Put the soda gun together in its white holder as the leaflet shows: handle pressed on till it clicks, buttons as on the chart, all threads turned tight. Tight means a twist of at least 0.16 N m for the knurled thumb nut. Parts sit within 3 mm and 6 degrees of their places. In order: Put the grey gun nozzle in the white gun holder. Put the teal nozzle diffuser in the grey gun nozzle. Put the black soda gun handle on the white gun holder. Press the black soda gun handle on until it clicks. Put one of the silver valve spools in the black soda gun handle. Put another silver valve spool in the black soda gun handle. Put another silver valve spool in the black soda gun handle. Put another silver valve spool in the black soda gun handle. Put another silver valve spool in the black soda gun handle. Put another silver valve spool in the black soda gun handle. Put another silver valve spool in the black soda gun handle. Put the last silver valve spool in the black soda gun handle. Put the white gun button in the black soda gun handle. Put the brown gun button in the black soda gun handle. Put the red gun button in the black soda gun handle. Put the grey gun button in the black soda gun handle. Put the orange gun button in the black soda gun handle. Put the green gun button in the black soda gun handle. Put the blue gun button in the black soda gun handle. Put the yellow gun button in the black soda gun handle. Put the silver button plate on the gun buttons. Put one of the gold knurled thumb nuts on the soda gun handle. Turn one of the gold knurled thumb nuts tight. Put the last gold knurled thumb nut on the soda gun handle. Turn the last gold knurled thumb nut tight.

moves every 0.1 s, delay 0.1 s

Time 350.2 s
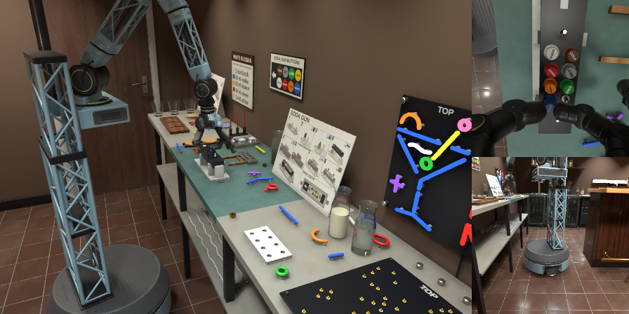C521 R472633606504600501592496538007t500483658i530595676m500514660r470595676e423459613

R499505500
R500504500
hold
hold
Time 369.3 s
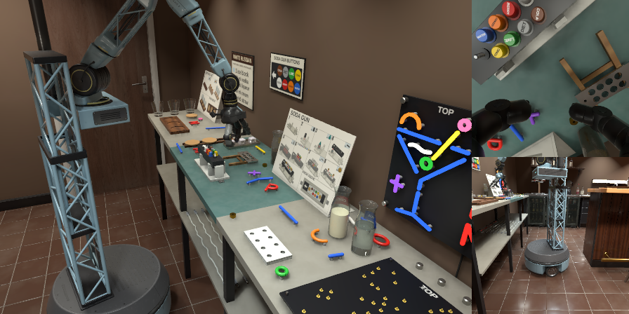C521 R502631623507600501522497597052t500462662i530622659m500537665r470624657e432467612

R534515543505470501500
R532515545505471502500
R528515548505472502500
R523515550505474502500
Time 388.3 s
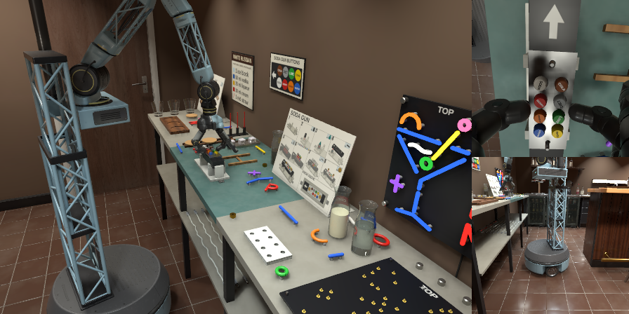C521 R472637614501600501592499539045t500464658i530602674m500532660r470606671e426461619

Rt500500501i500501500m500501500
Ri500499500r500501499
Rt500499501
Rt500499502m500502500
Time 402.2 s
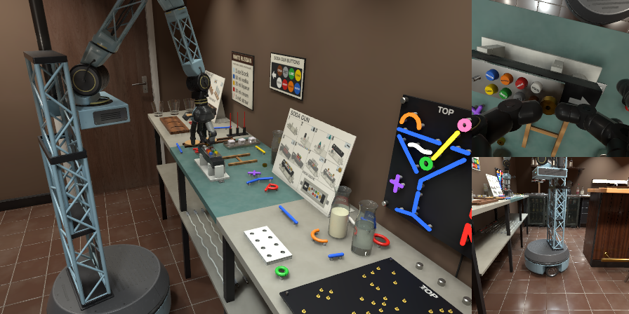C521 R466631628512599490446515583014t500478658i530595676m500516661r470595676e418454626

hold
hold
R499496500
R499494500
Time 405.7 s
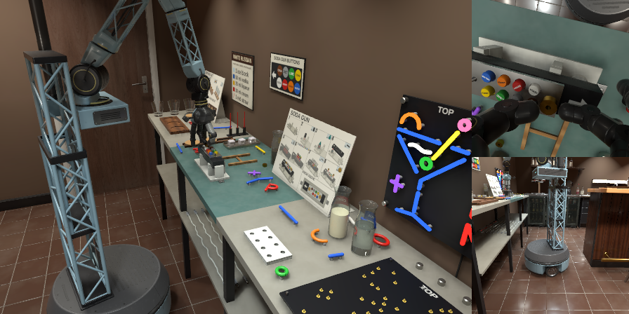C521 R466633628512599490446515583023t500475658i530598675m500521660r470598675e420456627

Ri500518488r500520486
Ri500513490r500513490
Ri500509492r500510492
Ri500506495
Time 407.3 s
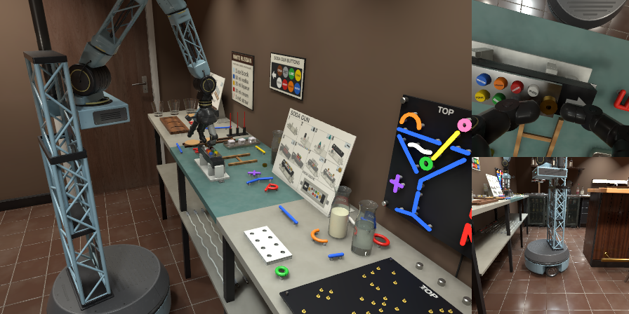C521 R466632628500600500445500584023t500475658i530625657m500522660r470625657e422458608

R500500500500498500500
R500500500500497500500
R500500500500494500500
R499500499500477500500
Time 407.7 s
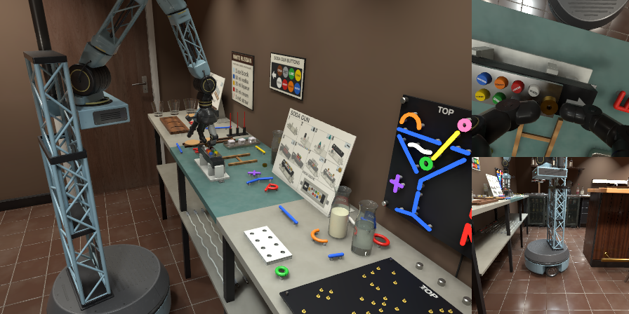C521 R466632628500600500442500582022t500476658i530625657m500521660r470625657e422458607

R499500499500458500500
R500500499500447500500
R500500499500449500500
R500500500500468500500
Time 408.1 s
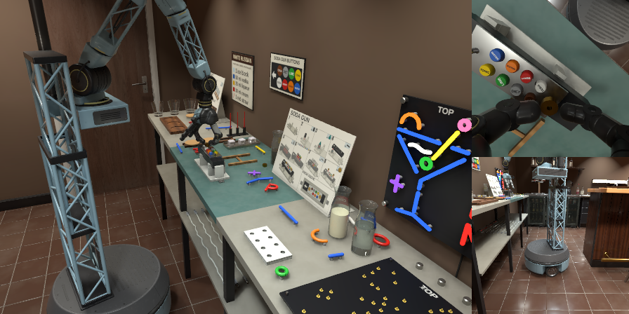C521 R465632627500600500406500535022t500476658i530625657m500521660r470625657e422460597

R500500500500488500500
hold
R500500500
Rt500501500m500498500
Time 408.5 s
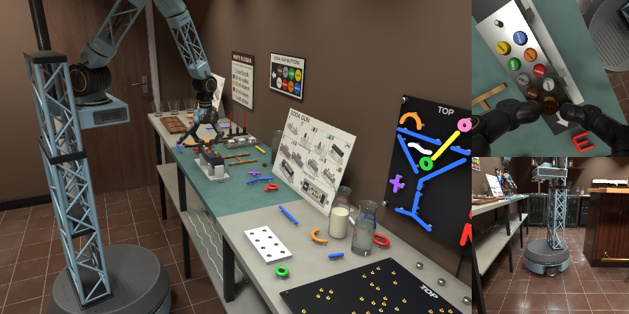C521 R465633628500600500401500516022t500476658i530625657m500521660r470625657e422461595

R499499500500501500500t500504500m500495500
R499500501500502500500m500495500
R500500500500503500500t500504500m500495500
R500500500500503500500t500499500m500495500
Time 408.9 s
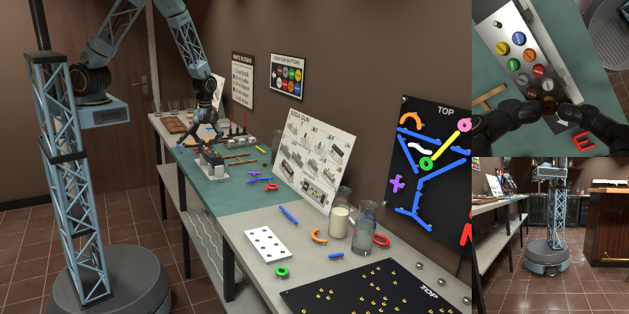C521 R465632628500600500402500518015t500479658i530625657m500517660r470625657e422461596

R499500500500503500500m500495500
R500500500500506500500t500502499m500496498r500499501
R501500500500524500500t500505497i500496504m500493495r500493506
R501501501500545500500t500508496i500492507m500490493
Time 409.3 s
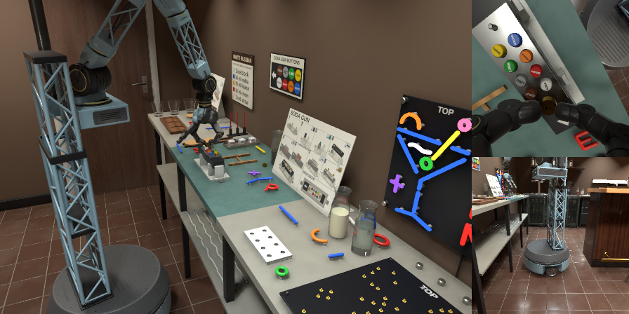C521 R465632628500600500404500526014t500478658i530625657m500515661r470624657e422460598

R501500501500556500500i500491507r500492506
R501500501500557500500t500508497i500490508m500487494r500492506
R501500501500557500500i500492506r500492506
R501500501500557500500i500492505r500492505
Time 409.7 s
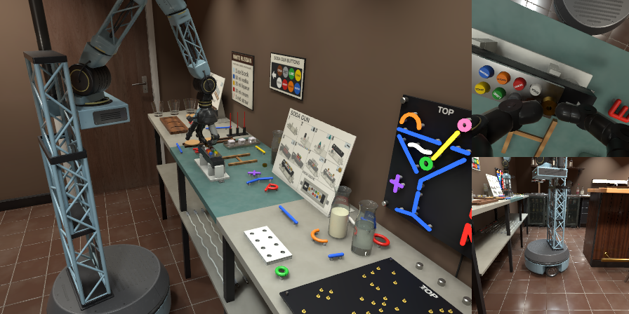C521 R466632628500600500450500587013t500479658i530614666m500516660r470614665e422458610

R501501501500557501500i500496503m500487493r500492505
R501501500500556501500i500497502r500492505e500499528
R501501500500556500500i500496503r500492505
R501501500500557500500i500498501r500492505
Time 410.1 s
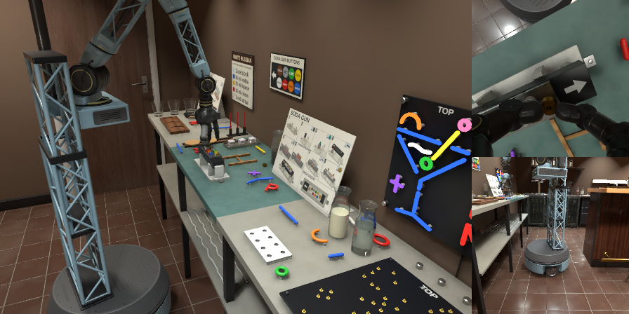C521 R466632628499600500530500595013t500479658i530608670m500516661r470605671e421457621

R501501499500557500500
R501501499500556500500
R500501499500556500500
R500501499500557500500
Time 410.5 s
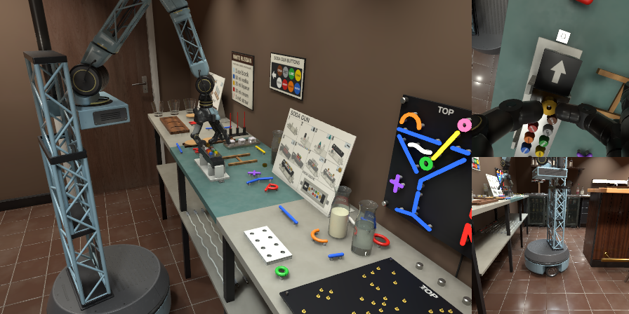C521 R466632628500600500590500543013t500479658i530602674m500516661r470598675e421457630

R500501499500557501500
R500501499500553500500
R500501499500533500500
R500501500500512500500
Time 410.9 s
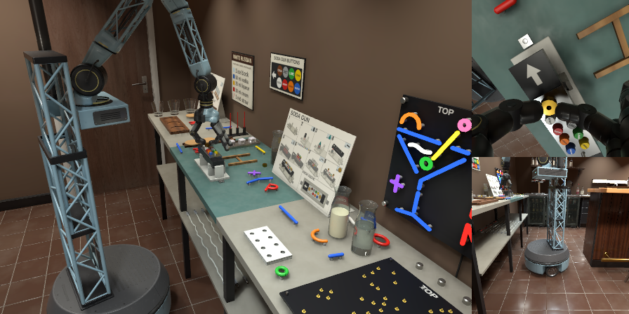C521 R466632627500600500594500467013t500479658i530602674m500516661r470598676e420458638

hold
hold
Rt500506497i500505497m500490495
R500501500500497500500t500502499i500502499m500497498
R500501500500496500500t500499500i500499500m500501500
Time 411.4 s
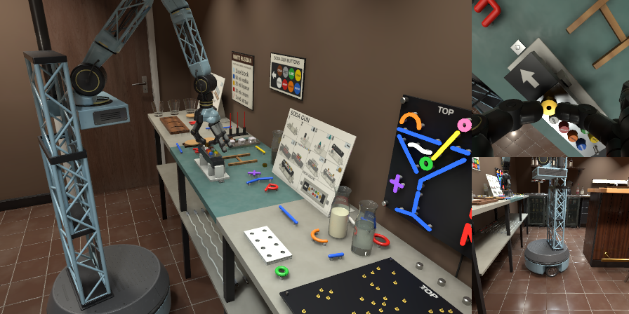C521 R466632627500600500593500463013t500479658i530603674m500516661r470598676e420458638

R500501500500492500500i500499501
R500501500500475500500t500498500m500502500
R500500501499455500500
R499500501500444500500t500496500i500504498m500505500r500505497
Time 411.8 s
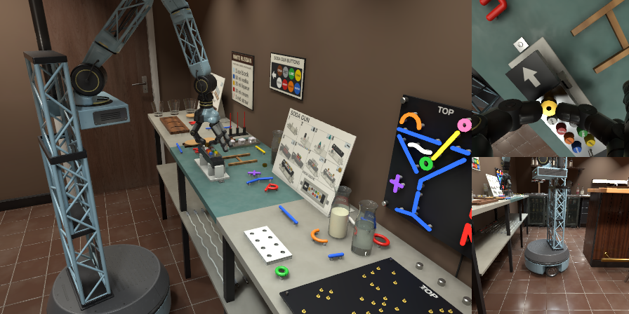C521 R466633627500600500599500487016t500478658i530602674m500517661r470598676e421457635

R499500501500442500500t500496500m500506500
R500500500500443500500t500498500i500511492m500504500r500514492
R500500500500443499500t500501500i500512492r500516490
R499500501500443500500t500501500i500517487r500514490
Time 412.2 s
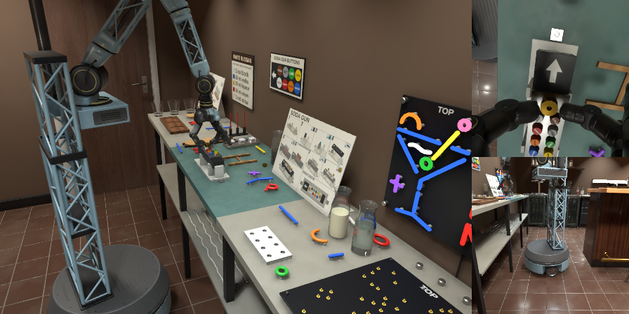C521 R466633628500600500576501565024t500475658i530607671m500522661r470608670e421457625

R499499500500443500500m500499500
R499499500500443500500i500509493r500505496
R499500500500443500500i500508493
R499500500500443500500i500505496r500506495
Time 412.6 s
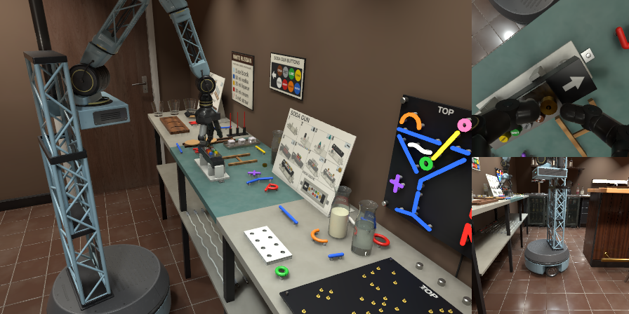C521 R466632628500600500503501600022t500476658i530620661m500522661r470616664e422457615

R499500499500444500500i500504497r500505496
R499500499500444500500r500505496
R499500499500443500500e501504474
R500500499500443500500r500503497
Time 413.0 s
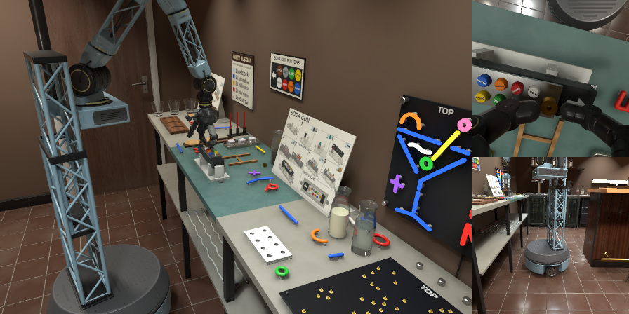C521 R465632628500600499429500570022t500476658i530624658m500521661r470622659e422459604

R500500499500447500500r500503497
R500500499501466500500
Rr500504496
hold
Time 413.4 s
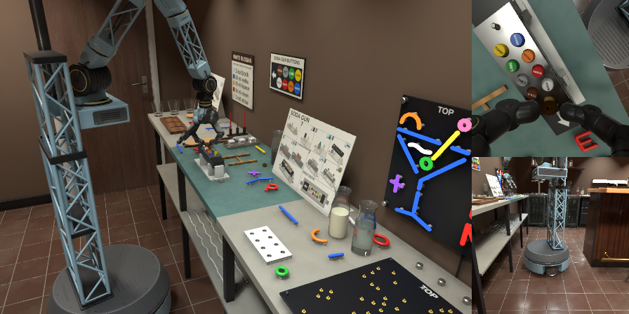C521 R465632627500600500401500516022t500476658i530624657m500521661r470622660e422461596

hold
R500500500500502500500t500502500m500498500r500503497
R500500500500502500500t500505500m500494500
R500500500500503500500
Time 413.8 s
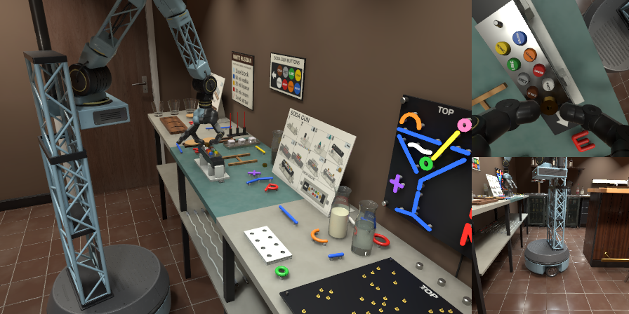C521 R465632628500600500402500517021t500476658i530624657m500520661r470622660e422461596

R499500500500503500500t500505500m500494500r500503497
R499500500500503500500t500499500m500494500
R499500500500506500500t500501498i500499501m500495497r500503498
R500501501500524500500t500505496i500493506m500492494r500499500
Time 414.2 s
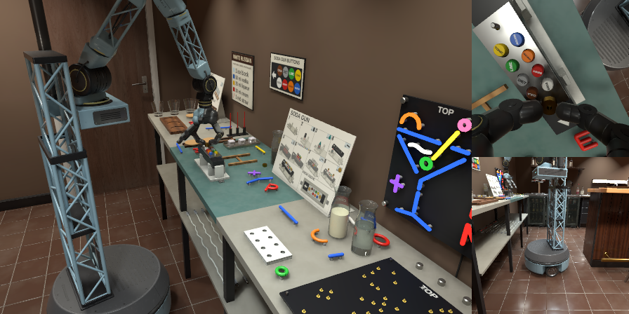C521 R465632628500600500402500522014t500478659i530624657m500516661r470621660e422460597

R501501501500545500500t500508495m500489493r500495504
R501500502500555500500i500492506r500492506
R501500501500557500500i500492506m500488494r500492506
R501500501500557500500i500492506r500492506
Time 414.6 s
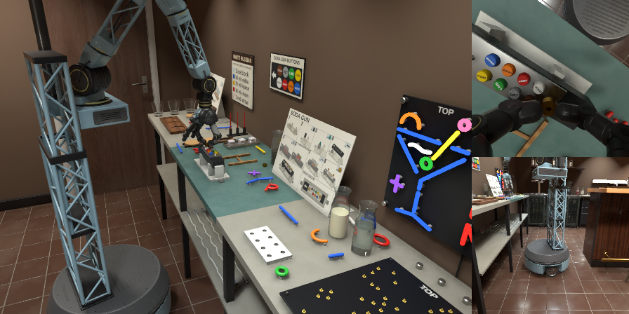C521 R465633628500600500434500575013t500479658i530616664m500516660r470616664e422458607

R501500501500557501500i500492505r500492505
R502500500500557501500i500492505r500492505
R502500500500556500500i500492505r500492505
R501500500500556500500i500492505r500492505
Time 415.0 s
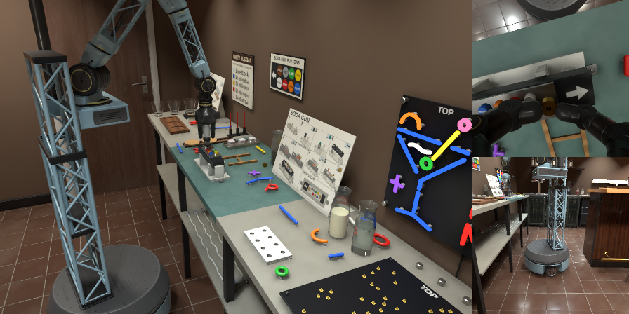C521 R466633628500600500510500599013t500479658i530607670m500516660r470606670e422457617

R501500499500557500500i500492505r500492504
R501500499500557501500
R501500499500556501500
R501500499500556500500i500499500r500497501
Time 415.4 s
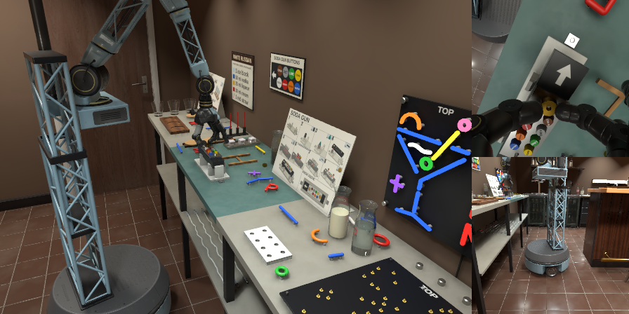C521 R466633628500600500580500560013t500479658i530599675m500516660r470598675e421457627

R500500499500557500500
R500501499500557500500e499503529
R500501499500553500500i500498501
R500500499500533500500
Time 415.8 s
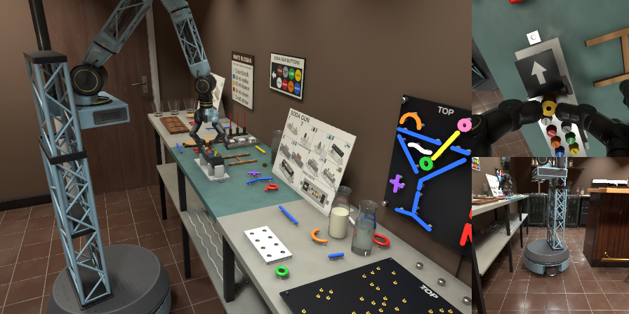C521 R466633627500600501598500482013t500479658i530598675m500516660r470595676e421458637

R500500500500512500500
hold
hold
Rt500506497i500499500m500491495
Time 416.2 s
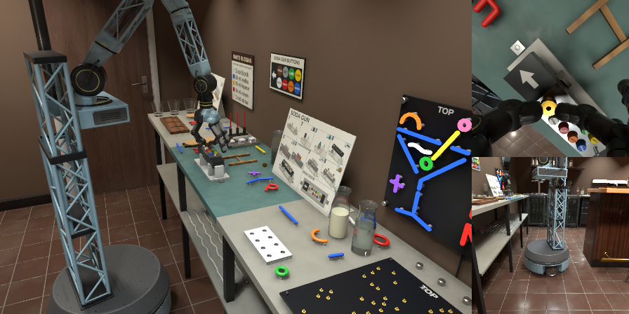C521 R466633627500600501593500463013t500479658i530596676m500516660r470595676e421458639

R499500500500498500500t500502499i500499500m500497499
R499500500500497500500t500499500i500501500m500501500
R500500500500493500500i500501500
R500500500500475500500t500498500m500501500
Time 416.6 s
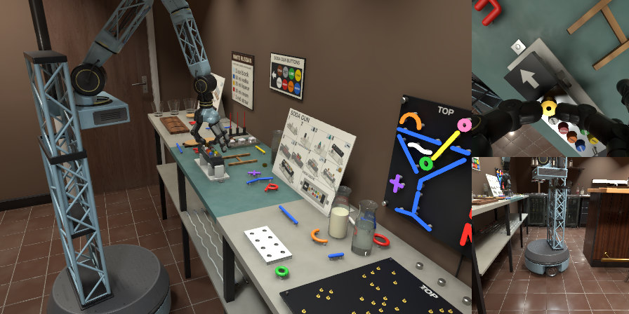C521 R466633627500600500594500466014t500479658i530596676m500516660r470595676e421458638

R500500501500455500500t500498500m500502500
R500500500500444500500t500496500i500503498m500505500r500504498
R500500500500443500500t500497500m500505500
R500500501500443500500t500499500i500515491r500515492
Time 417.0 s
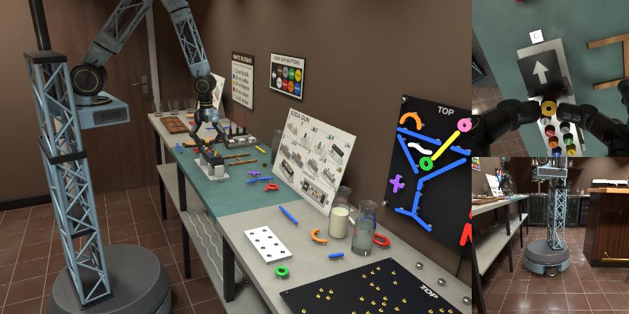C521 R466633628500600500596500529020t500476658i530597676m500519660r470597675e421457630

R499500501500443500500i500518489r500517490
R499500500500443499500t500501500i500519488r500516490
R499500500500443499500i500514490r500514490
R499500500500443500500i500509493r500511492
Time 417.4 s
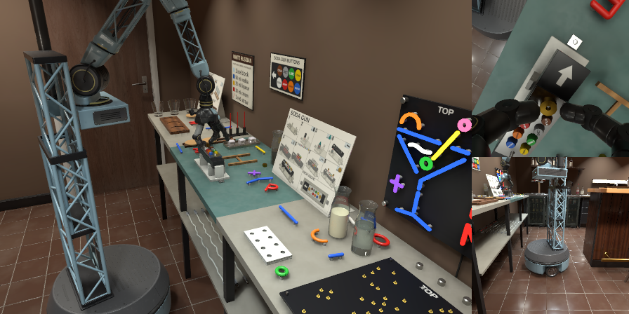C521 R466633628500600500543500590023t500476658i530617663m500522660r470614665e422457620

R499500500500443500500i500505496r500508494
R499500499500444500500
R499500499500444500500r500501499
R499500500500443500500i500502498r500501499
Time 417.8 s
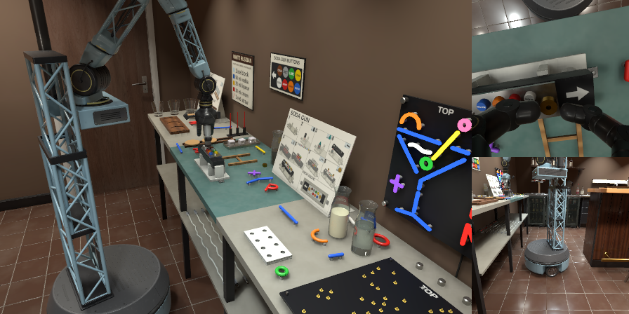C521 R466633628500600500463500593022t500476658i530623659m500522660r470624658e422458609

R499500500500443500500
R500499499500444500500i500503497r500502498
R500500498500447500500
R500500499500466499500
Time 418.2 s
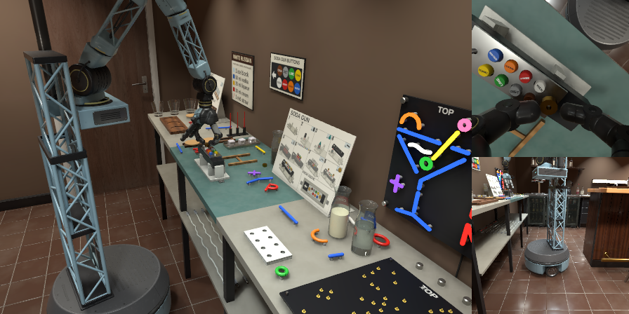C521 R465633628500600499407500536022t500476658i530622659m500522660r470623659e422460598

Rr500503497
R499499502500499500500r500503497
hold
R500500499
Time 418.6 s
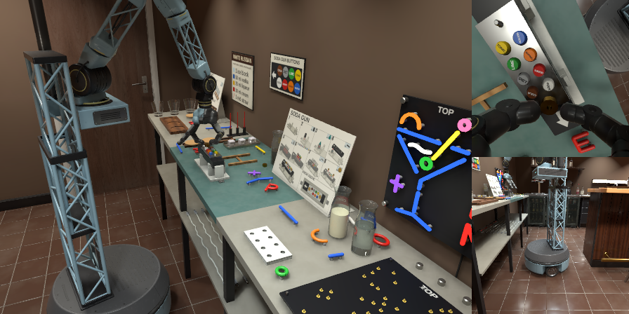C521 R465633628500600499401500516022t500476658i530622659m500522660r470623659e422461596

hold
hold
R500500500501501500500t500503500i500502498m500496500r500502498
R500500500501502500500t500505500m500495499
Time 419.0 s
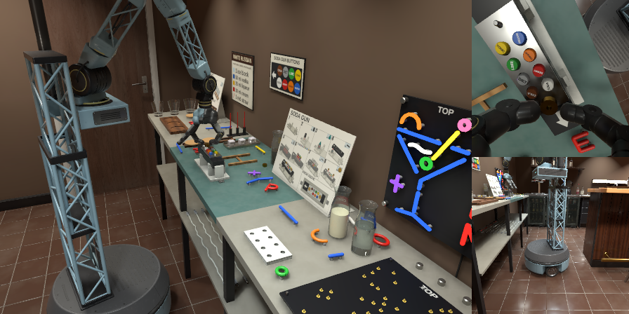C521 R465633628500600499401500516022t500476658i530622659m500522660r470622659e422461596

R500500500500503500500m500495500
R500500500500503500500t500504500i500503497m500495500r500503497
R499500500500503500500t500498500m500495500
R499500500500506500500t500500499i500503497m500497498r500503497
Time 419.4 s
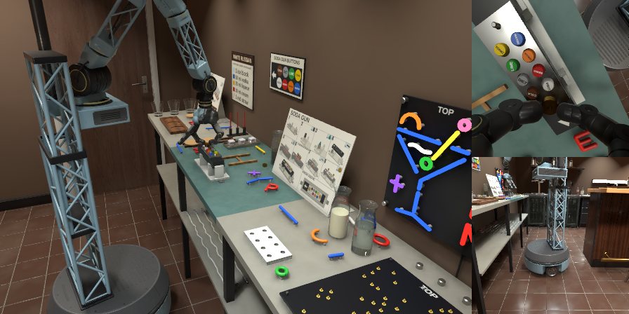C521 R465632628500600500402500520015t500479658i530621660m500517661r470621660e422460596

R500501500500524500500t500504498i500500499m500494496r500500499
R501501501500544500500t500507496i500496503m500491494r500496503
R501500502500555500500i500494505r500494505
R501500502500557501500t500508496i500494504m500489494r500494504
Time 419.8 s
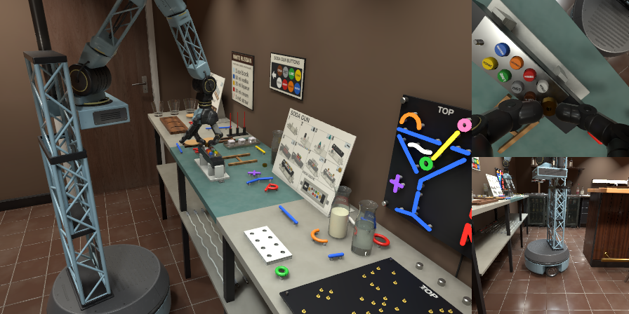C521 R465633628500600500420500559014t500479658i530615665m500516660r470615665e422459604

R501500501500557501500i500496503r500496503
R501500501500557500500i500497502r500496502
R501500501500557500500i500495503r500495503
R501500500500557500500i500497502
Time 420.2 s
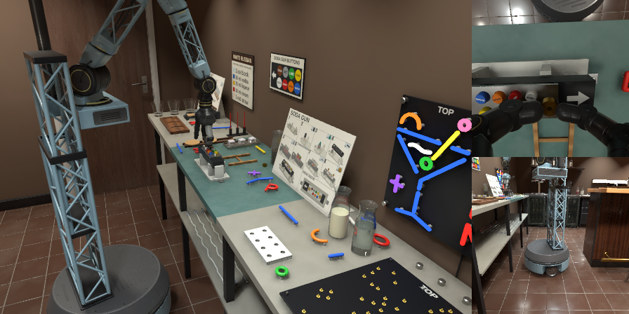C521 R466633628500600500490500599013t500479658i530610669m500516660r470609669e422457615

R502500500500556500500i500497502m500488494r500494504
R502500500500556501500i500496502r500494503
R501500499500557501500i500498501
R501500499500557500500i500498501
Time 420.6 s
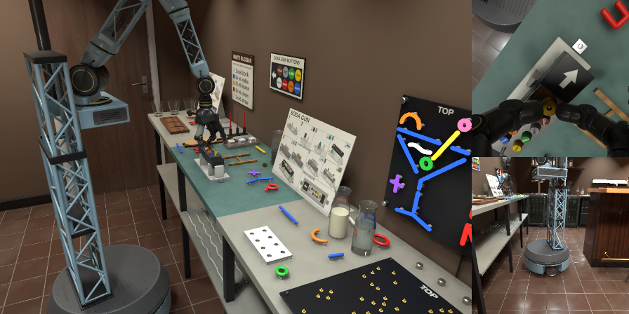C521 R466633628500600500566500575013t500479658i530605672m500516660r470602673e421457624

R501501499500556500500i500497502r500496502e499501528
R501501499500556500500
R500501499500556501500r500495502
R500501499500553500500i500500499
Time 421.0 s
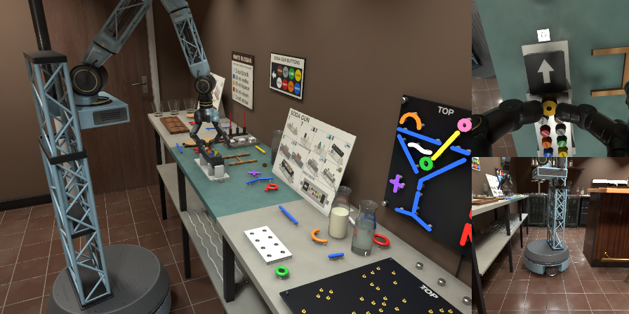C521 R466633628500600500600500503013t500479658i530602674m500516660r470598675e421457635

R500501499500534500500
Ri500500499r500499500
R500500499500501500500i500495502
Ri500494503
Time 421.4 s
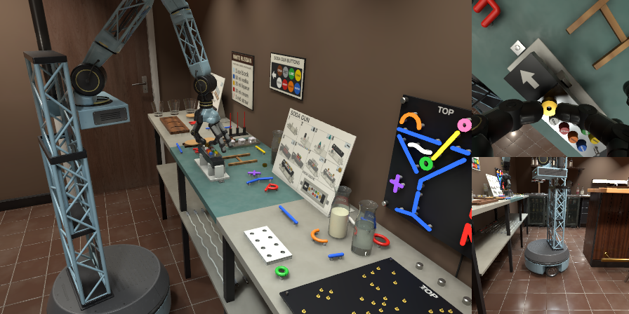C521 R466633627500600501593500463013t500479658i530601673m500516660r470595676e421458639

Rt500506497i500496502m500491496
R500501500500498500500t500502499i500502499m500497499
R500501500500497500500t500499500i500504498m500501500
R500501500500496500500i500504498
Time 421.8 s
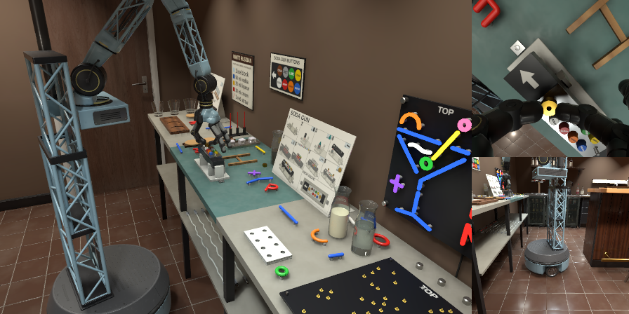C521 R466633627500600500593500463013t500479658i530598675m500516660r470595676e421458639

R500500500500492500500t500499500m500502500
R500500500500475500500t500498500m500502500
R499500500500455500500t500496500m500504500
R500500500500444500500t500497500i500507496m500504500r500509496
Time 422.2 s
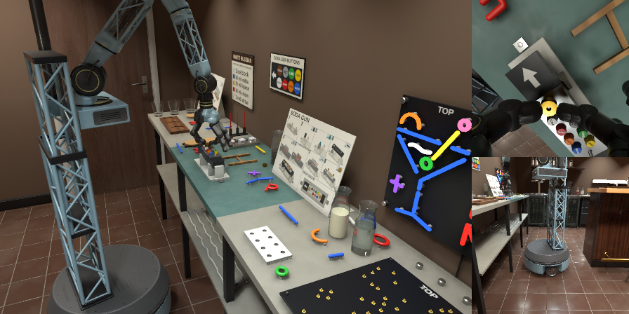C521 R466633627500600500599500487017t500478658i530601673m500518660r470595676e421458634

R500499501500442500500t500499500i500515491r500516491
R499499501500443500500i500516490r500517491
R499500501500443500500i500515489r500516490
R499500500500443500500i500510492r500513491
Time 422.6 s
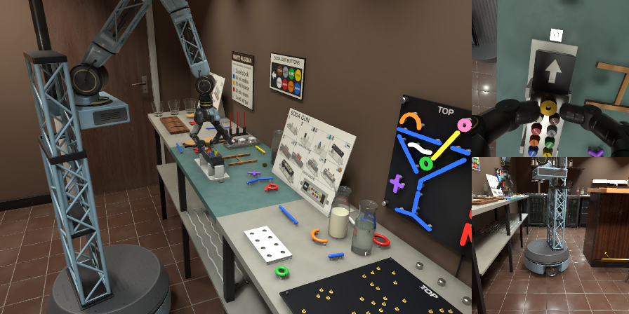C521 R466633628500600500576500565022t500476658i530615665m500521660r470611668e421457625

R500500500500443500500i500507494r500511491
R499500500500444499500
R499500500500444499500i500502498
R499500500500443500500
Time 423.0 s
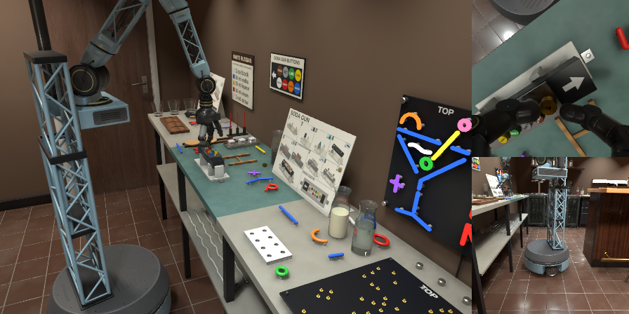C521 R466633628500600500504500600022t500476658i530624658m500521660r470623658e422457615

R499500499500443500500r500501499
R499500499500444500500
R499500499500444500500
R499500499500443500500
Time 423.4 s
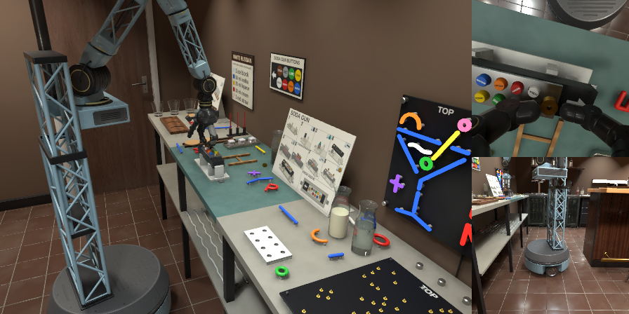C521 R465633628500600500429500570022t500476658i530624657m500521660r470624657e422459604

R500500499500447500500
R500500499500466500500
hold
hold
